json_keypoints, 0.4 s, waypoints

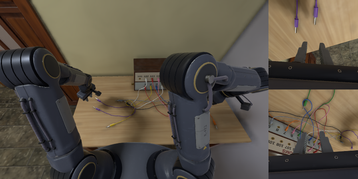R 359 -356 296, 29 21 -93, -67 74 -4, 29. L 465 319 140, 12 22 -97, -89 46 0, 28. Base. Head 0 52. Camera 48 0 773, 61 0 -79, 0 -100 0
{"right": {"points": [324.9, -381.0, 407.8, 375.7, -373.9, 296.6, 343.0, -337.8, 294.7]}, "left": {"points": [451.2, 292.1, 256.0, 443.9, 330.1, 139.9, 486.4, 308.0, 139.8]}, "base": [0.0, 0.0, 0.000], "head": [0.001, 0.909]}

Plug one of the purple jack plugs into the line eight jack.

{"right": {"points": [383.7, -313.4, 363.4, 452.7, -278.8, 268.3, 410.5, -256.4, 258.4]}, "left": {"points": [451.1, 292.2, 255.8, 443.8, 330.2, 139.7, 486.3, 308.1, 139.7]}, "base": [0.1, -0.1, 0.000]}
